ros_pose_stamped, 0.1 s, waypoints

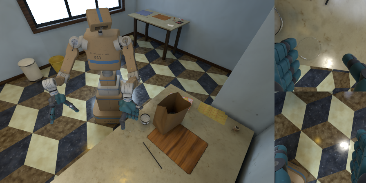R 647 -251 47, 39 24 -89, 42 -91 -6, 156, tips 0 -96 181, 43 93 184, 14 93 184, -14 93 184, -43 93 184. L 747 264 104, 33 -1 -94, 85 -43 30, 106, tips 0 68 180, 43 -64 184, 14 -64 184, -14 -64 184, -43 -64 184. Camera 1305 304 972, -71 3 -71, 1 100 3
right_pose: {position: {x: 0.6472, y: -0.2514, z: 0.0473}, orientation: {x: -0.951, y: -0.204, z: -0.221, w: 0.077}}
right_gripper: {position: 0.1564}
right_thumb: {thumb_x: 0.0000, thumb_y: -0.0958, thumb_z: 0.1806}
right_index: {index_x: 0.0427, index_y: 0.0929, index_z: 0.1837}
right_middle: {middle_x: 0.0142, middle_y: 0.0929, middle_z: 0.1837}
right_ring: {ring_x: -0.0142, ring_y: 0.0929, ring_z: 0.1837}
right_little: {little_x: -0.0427, little_y: 0.0929, little_z: 0.1837}
left_pose: {position: {x: 0.7471, y: 0.2640, z: 0.1043}, orientation: {x: 0.833, y: 0.527, z: 0.138, w: 0.094}}
left_gripper: {position: 0.1060}
left_thumb: {thumb_x: 0.0000, thumb_y: 0.0678, thumb_z: 0.1804}
left_index: {index_x: 0.0427, index_y: -0.0641, index_z: 0.1838}
left_middle: {middle_x: 0.0142, middle_y: -0.0641, middle_z: 0.1838}
left_ring: {ring_x: -0.0142, ring_y: -0.0641, ring_z: 0.1838}
left_little: {little_x: -0.0427, little_y: -0.0641, little_z: 0.1838}

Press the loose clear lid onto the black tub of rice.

right_pose: {position: {x: 0.6474, y: -0.2516, z: 0.0471}, orientation: {x: -0.950, y: -0.204, z: -0.222, w: 0.077}}
left_pose: {position: {x: 0.7432, y: 0.2691, z: 0.0996}, orientation: {x: 0.814, y: 0.567, z: 0.102, w: 0.068}}
left_gripper: {position: 0.0971}
left_thumb: {thumb_x: 0.0000, thumb_y: 0.0623, thumb_z: 0.1814}
left_index: {index_x: 0.0427, index_y: -0.0634, index_z: 0.1839}
left_middle: {middle_x: 0.0142, middle_y: -0.0634, middle_z: 0.1839}
left_ring: {ring_x: -0.0142, ring_y: -0.0634, ring_z: 0.1839}
left_little: {little_x: -0.0427, little_y: -0.0634, little_z: 0.1839}
